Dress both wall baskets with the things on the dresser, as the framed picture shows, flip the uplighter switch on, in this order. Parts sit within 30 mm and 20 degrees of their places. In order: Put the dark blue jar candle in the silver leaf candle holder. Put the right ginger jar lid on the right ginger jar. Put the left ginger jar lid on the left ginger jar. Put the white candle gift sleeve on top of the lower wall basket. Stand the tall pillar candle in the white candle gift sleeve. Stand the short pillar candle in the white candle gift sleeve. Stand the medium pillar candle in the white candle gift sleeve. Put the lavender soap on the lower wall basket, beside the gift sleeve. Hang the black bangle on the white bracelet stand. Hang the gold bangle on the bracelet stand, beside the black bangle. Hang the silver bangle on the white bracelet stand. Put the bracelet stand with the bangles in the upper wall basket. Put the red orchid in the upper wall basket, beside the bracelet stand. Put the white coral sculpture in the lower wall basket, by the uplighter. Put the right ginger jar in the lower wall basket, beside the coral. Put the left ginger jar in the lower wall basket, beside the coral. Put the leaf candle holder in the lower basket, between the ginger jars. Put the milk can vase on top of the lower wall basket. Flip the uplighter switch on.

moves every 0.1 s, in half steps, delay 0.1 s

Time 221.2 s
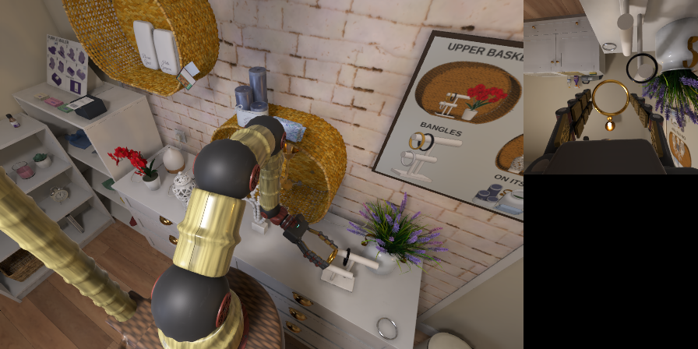C544 R562714363579527445556504583078e502590378

R494550575500476492500
R497538557502482494500
R498526537502488494500
R500512516
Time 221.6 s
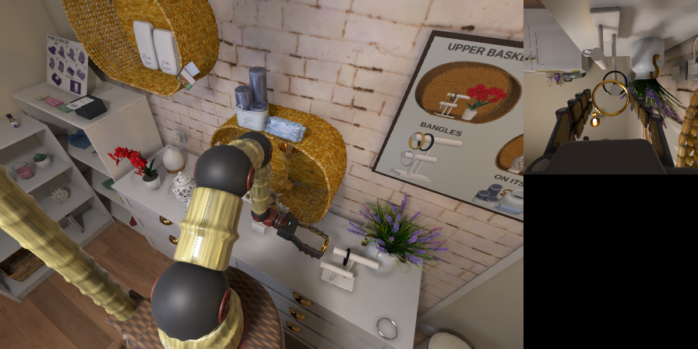C544 R560724377588521457543501590078e494606382

hold
R502496499502498501500
hold
hold
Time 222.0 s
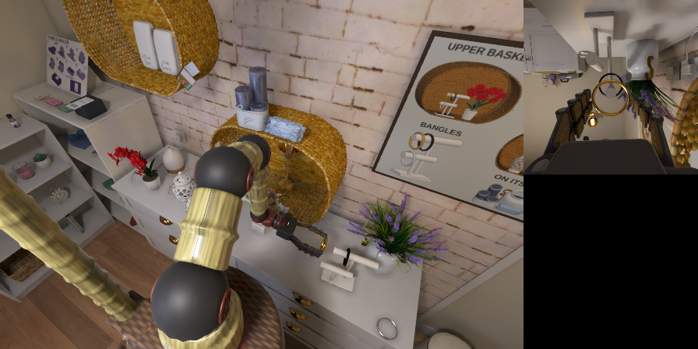C544 R560725379589520460541500591078e493609383

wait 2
R503498495
hold
R503498495
hold
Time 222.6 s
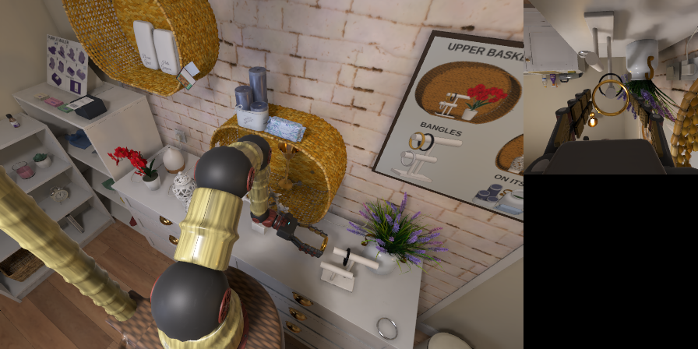C544 R561726379589520460541500591078e494609383

hold
R517498490
R534502482
R544504475
